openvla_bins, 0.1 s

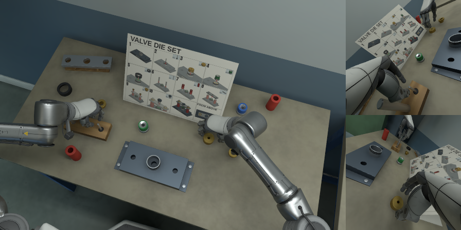R 148 82 1162, 0 42 91, -86 -47 22, 53, tips 13 16 134, 26 86 136, 6 85 135, -11 43 72. L -291 23 1142, 0 42 91, -75 60 -27, 9, tips 16 -32 134, 17 -67 136, 7 -47 81, -11 -43 71. Base. Camera 1157, -1 -41 -91

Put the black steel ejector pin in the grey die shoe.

126 128 130 128 128 128 131 128 128 128 128 128 128 128 128 128 128 128 128 128 128 128 128 128 128 9 128 132 130 127 121 131 128 128 128 128 128 130 128 128 128
